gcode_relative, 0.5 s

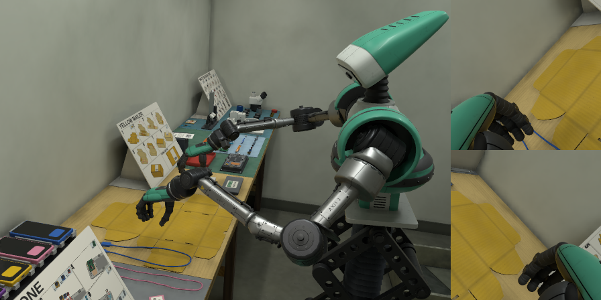R 610 -142 923, 18 6 -98, 93 31 19, 30, tips 15 24 124, 21 69 125, 4 69 125, -12 70 122, -27 72 109. L 611 200 919, 18 -4 -98, -93 30 -19, 30, tips 15 -24 124, 21 -69 125, 4 -70 125, -12 -70 122, -28 -72 109. Base. Camera 205 1251 1540, 18 -92 -33, -97 -22 6

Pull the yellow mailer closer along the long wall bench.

T1 G91 G1 X38.5 Y-8.8 Z-56.9 A0.6 B-3.2 C-5.8 S30.0
T2 G91 G1 X78.8 Y-25.3 Z-43.1 A-2.1 B-6.8 C5.7 S29.9
